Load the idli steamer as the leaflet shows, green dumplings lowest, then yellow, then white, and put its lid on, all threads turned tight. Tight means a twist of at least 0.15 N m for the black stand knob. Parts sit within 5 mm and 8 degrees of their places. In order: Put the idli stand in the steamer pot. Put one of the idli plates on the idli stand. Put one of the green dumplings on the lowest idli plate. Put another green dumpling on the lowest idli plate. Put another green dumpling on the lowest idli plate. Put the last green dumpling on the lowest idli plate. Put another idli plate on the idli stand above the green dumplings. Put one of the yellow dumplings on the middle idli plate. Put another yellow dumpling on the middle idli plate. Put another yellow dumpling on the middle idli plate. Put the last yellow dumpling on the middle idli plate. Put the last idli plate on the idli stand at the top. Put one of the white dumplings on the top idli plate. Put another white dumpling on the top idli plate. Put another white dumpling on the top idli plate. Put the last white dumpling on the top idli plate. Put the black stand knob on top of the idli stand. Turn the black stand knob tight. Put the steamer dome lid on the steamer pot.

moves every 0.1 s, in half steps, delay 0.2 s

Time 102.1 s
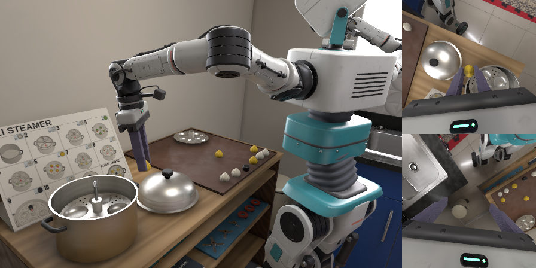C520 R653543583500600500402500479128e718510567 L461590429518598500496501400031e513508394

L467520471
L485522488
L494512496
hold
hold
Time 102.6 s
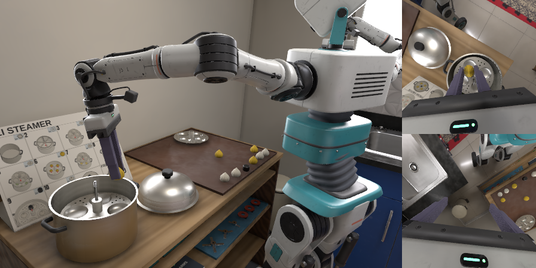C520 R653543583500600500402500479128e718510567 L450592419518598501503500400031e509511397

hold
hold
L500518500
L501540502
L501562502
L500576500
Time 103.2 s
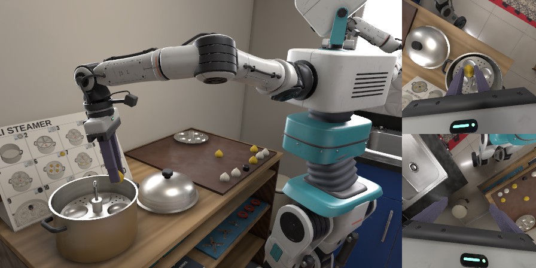C520 R653543583500600500402500479128e718510567 L451596420518598501502500400031e508512397

L500576500
L500568500
L500550500
L499532498
L500514500
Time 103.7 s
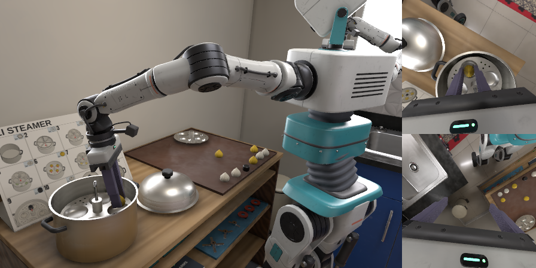C520 R653543583500600500402500479128e718510567 L451615420518598501503500400031e504517400

L500504500
hold
hold
L500498500500500500515
hold
hold
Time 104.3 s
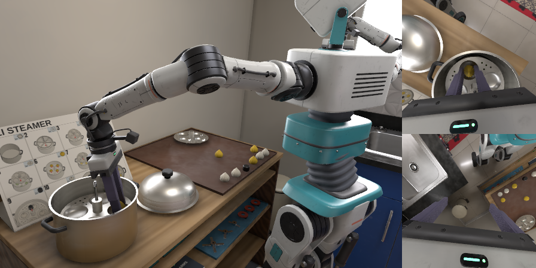C520 R653543583500600500402500479128e718510567 L451617420518598501502500400031e504517401

hold
L500496500
L500478500
L501456502
L505430509
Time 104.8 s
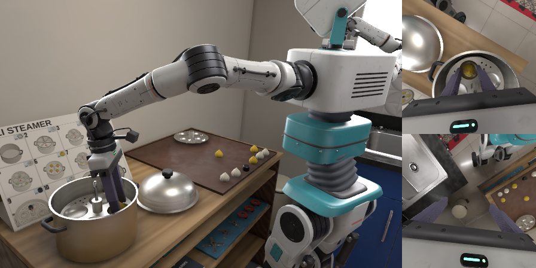C520 R653543583500600500402500479128e718510567 L451615420518598501503500400046e504517400

L512416521500502500500
L530426551501506502500
L545448577501512502500e519486487
L554472598501516502500e505498496
L557490605501516502500
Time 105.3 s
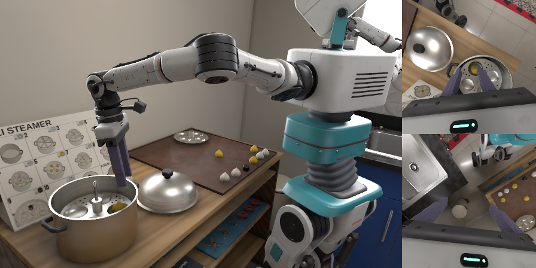C520 R653543583500600500402500479128e718510567 L457596430516599500497500400046e510511396

L560504608501518502500
L562514608501520502500
L560518608503520503500
L560520608503522503500
L560520606501524504500
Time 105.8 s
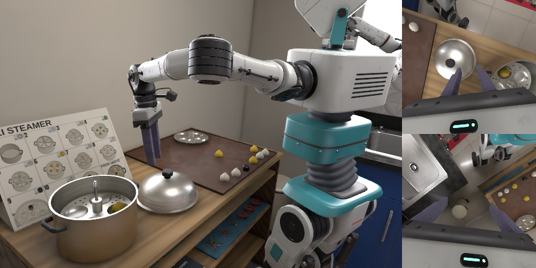C520 R653543583500600500402500479128e718510567 L473597460512599497480500402046e505514400

L560520606501524504500
L560520608503524503500
L558520609503524503500
L560520606503524503500
L560520606503524503500e467570602
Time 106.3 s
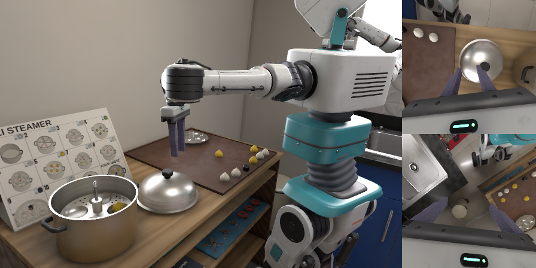C520 R653543583500600500402500479128e718510567 L491603493507600496455499410046e491531418

L560522608503524503500e476562610
L558520609503524503500
L560520608503522503500
L560520608505522502500
L560522608505522502500
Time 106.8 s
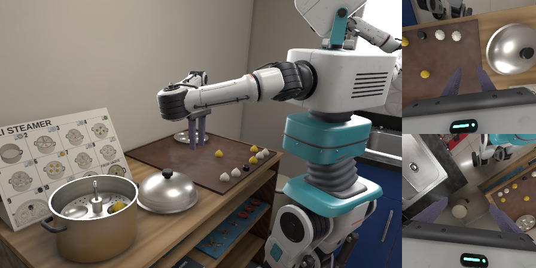C520 R653543583500600500402500479128e718510567 L506608520503600496438499421046e485549450

L560524608503520503500
L560528606503518503500
L559532605505516502500
L553538594504512501500
L544542578504510501500e542512568
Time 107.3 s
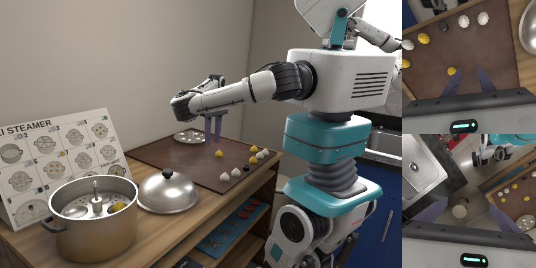C520 R653543583500600500402500479128e718510567 L522616550500600498425499434046e495558482

L526540550e528508539
L513534525
L505522509502500499500
hold
hold
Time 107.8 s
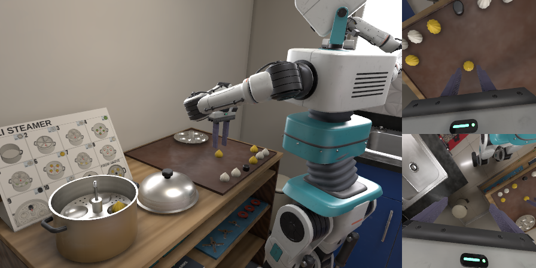C520 R653543583500600500402500479128e718510567 L529625562500600500422500437046e502561493

hold
L497522499
L497544499
L500548500
L500540500
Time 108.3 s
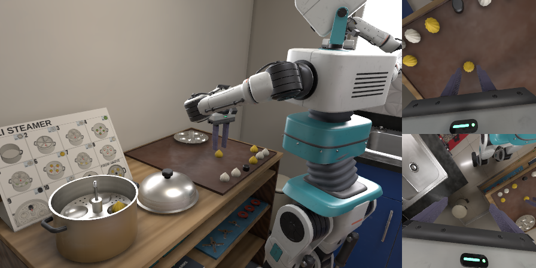C520 R653543583500600500402500479128e718510567 L529631562500600500422500437046e503563492

L500524500
hold
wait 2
L498500501500500500497
L500500500500500500496
hold
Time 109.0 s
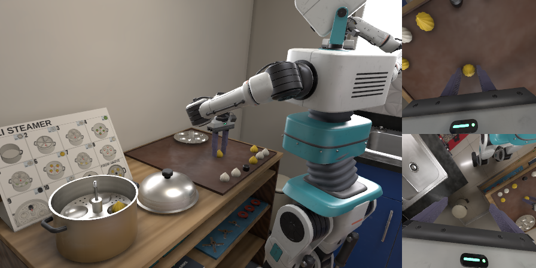C520 R653543583500600500402500479128e718510567 L529635562500600500422500437046e504565491

hold
L499500498500500500497
hold
L498500501500500500497
hold
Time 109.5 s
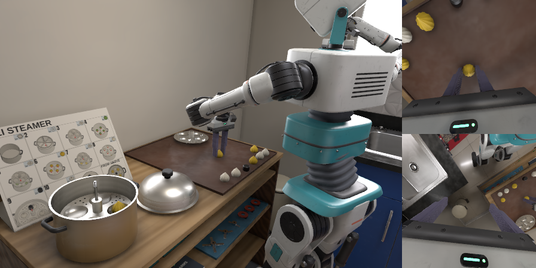C520 R653543583500600500402500479128e718510567 L529635562500600500422500437039e504565491

L500500500500500500497
hold
L500490500
L500474500500500500497
L495460491
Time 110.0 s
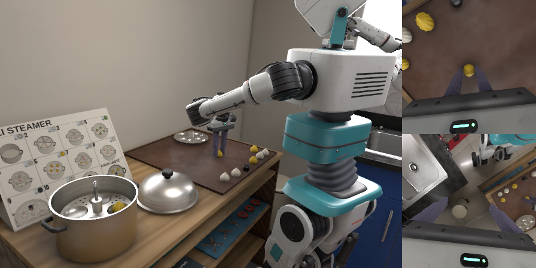C520 R653543583500600500402500479128e718510567 L529635562500600500422500437035e504565491

L485454475
L471452451
L455456423500498500497e450476428
L446464404500496500496e447474406
L442466397498494501508
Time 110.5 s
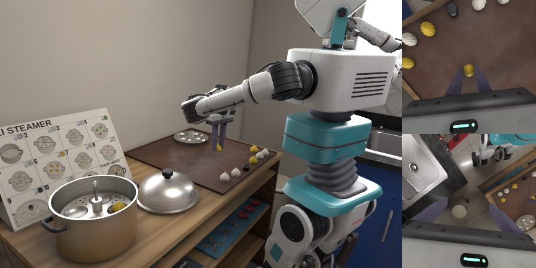C520 R653543583500600500402500479128e718510567 L524623554500600501422500437033e495560481

L440470392497494499508
L438472392497494499500
L438472392497494499500
L438472392497494499500
L438474392498494501500
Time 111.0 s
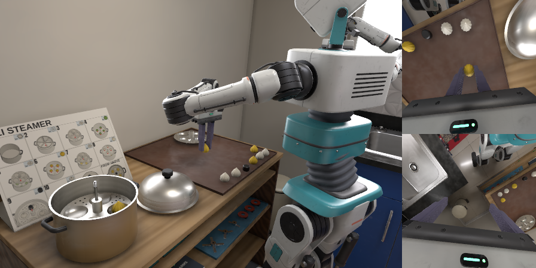C520 R653543583500600500402500479128e718510567 L508614525500600501426500433031e486550449

L440474392498492501500
L440472392499492498500
L438472392499492498500
L437472395498492501500
L438474394498492501500
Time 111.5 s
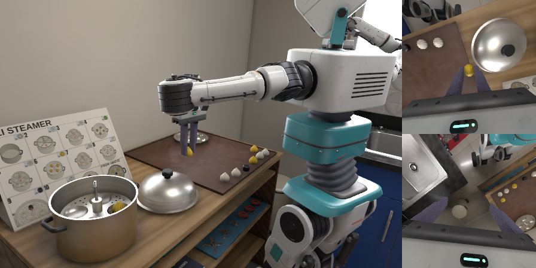C520 R653543583500600500402500479128e718510567 L491607495500600501430501428031e491530417

L438474392498492501500e559436425
L438472392498492501500
L438472392500492500500
L438472392498494501500
L438472394498494501500
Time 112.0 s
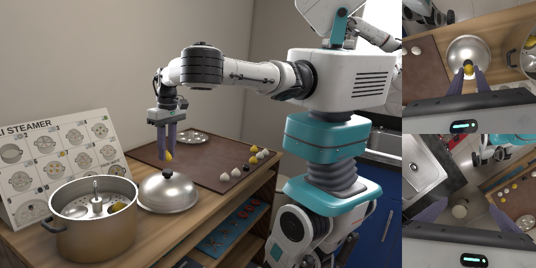C520 R653543583500600500402500479128e718510567 L474599465500600500436500423031e507513398

L438474392498494501500
L438474392498494501500
L438474392498494501500
L438478392499494503500
L438482392499494503500
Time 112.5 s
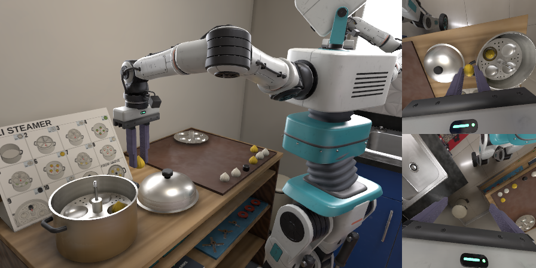C520 R653543583500600500402500479128e718510567 L457592435501600500441501419031e516507392

L442490397498496501500
L445500407498496501500
L456512428
L472522457
L487520479
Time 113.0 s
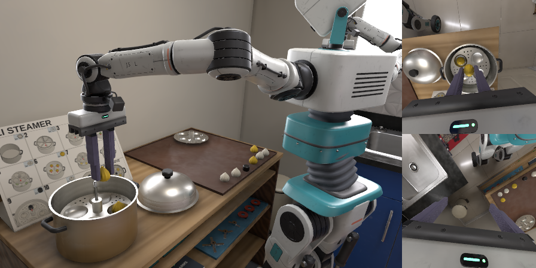C520 R653543583500600500402500479128e718510567 L440589406500600501445501417031e513510393

hold
L500502500
hold
hold
L500518500
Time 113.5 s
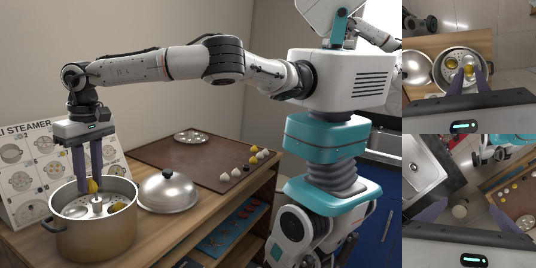C520 R653543583500600500402500479128e718510567 L438592403500600500445500417031e512512394

L500540500
L501562502
L501578502
L500578500
L500570500
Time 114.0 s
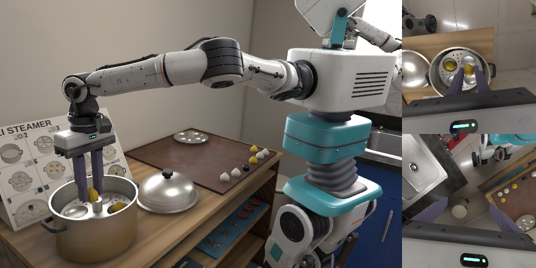C520 R653543583500600500402500479128e718510567 L439603403500600500445500417031e510515395

L500550500
L500532500
L500514500
hold
hold
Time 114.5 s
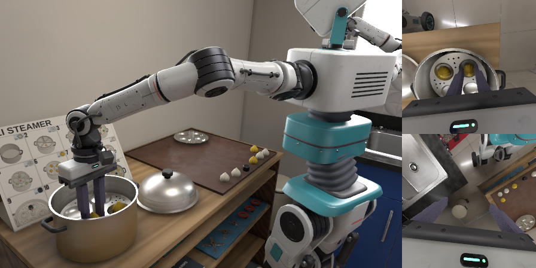C520 R653543583500600500402500479128e718510567 L439617403500600500445500417031e507518397

L500500500500500500515
hold
hold
hold
L500496500
L500476500
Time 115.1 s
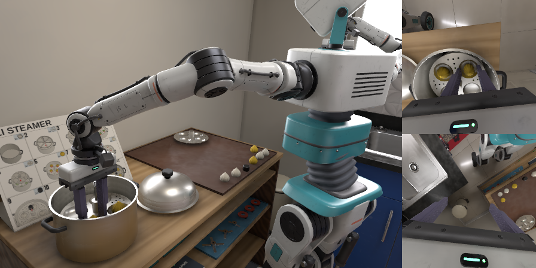C520 R653543583500600500402500479128e718510567 L439617403500600500445500417046e507518397

L503454501
L510434509
L519422523
L539432552500502500500e537474477
L559452579502504499500e535474479
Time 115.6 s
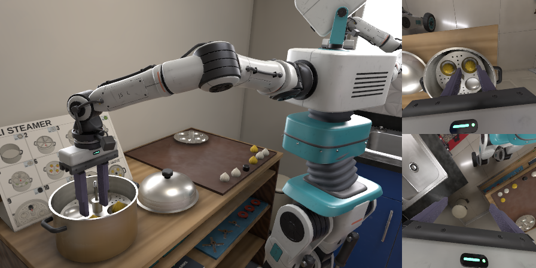C520 R653543583500600500402500479128e718510567 L441603406499600500445499417046e512513394

L568472595501504497500e529476486
L574488599499504498500
L575498603501504497500
L575504603501506497500
L575510603502506499500
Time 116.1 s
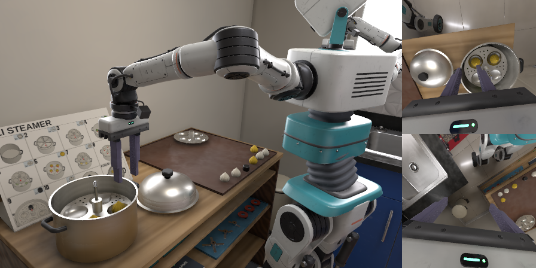C520 R653543583500600500402500479128e718510567 L459596431499600499442499419046e519507391

L576514605502506499500
L575516603501506497500
L577516601501506497500
L577516601502506499500e452536531
L577518601502508499500e442550541
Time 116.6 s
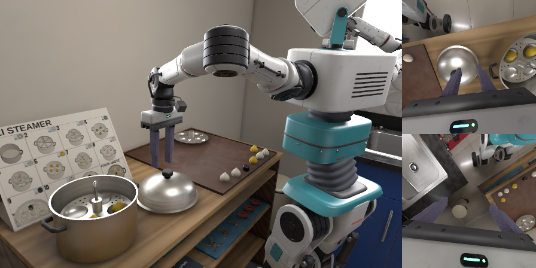C520 R653543583500600500402500479128e718510567 L480599459499600499437499422046e511509396

L577518601501508497500
L578518598501506497500
L580518597502506499500
L582516597502506499500
L583516594502506499500
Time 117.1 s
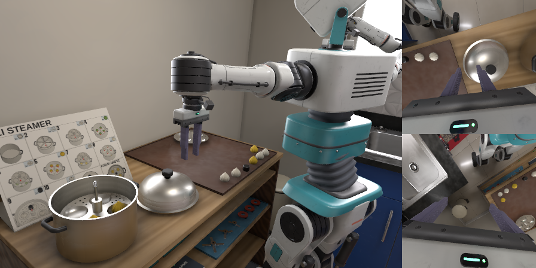C520 R653543583500600500402500479128e718510567 L503605490499600500431499427046e493527413

L585516594500506500500
L588518590499508498500e482580639
L590518590501508497500
L591516587502506499500
L594516584502506499500
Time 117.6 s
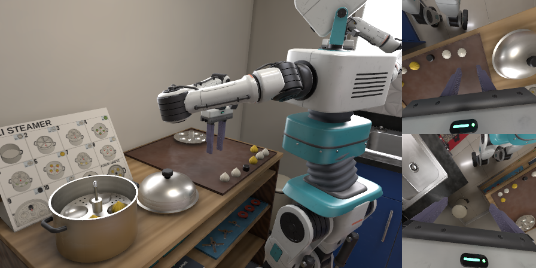C520 R653543583500600500402500479128e718510567 L525609513500600500427500431046e486551449

L598516583502506499500e536528631
L599518580502506499500e543512625
L598522576502506499500e556518614
L597528573e566524600
L588536567502504499500
